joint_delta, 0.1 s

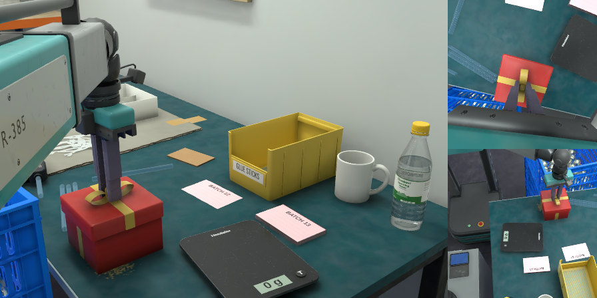R joints -54 87 188 0 -87 47, 469 570 115, 0 0 -100, 12 -99 0, 17. Torso joints 650. Camera 133 -193 527, 57 73 -38, 79 -62 0

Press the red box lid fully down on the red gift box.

R500500500500500500535
